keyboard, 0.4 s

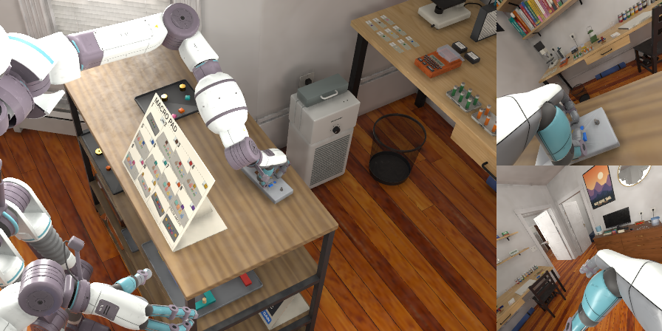R -141 1190 677, 60 58 55, 69 -4 -72, 119, tips 21 -14 152, 30 130 154, 6 130 155. L 126 1670 1395, 6 100 4, -71 7 -70, 7, tips 23 -39 131, 26 -79 135, 9 -54 92. Base. Camera 1702, 2 75 66, 100 -2 0

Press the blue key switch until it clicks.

L> f4 z3 thumb 1 1 1
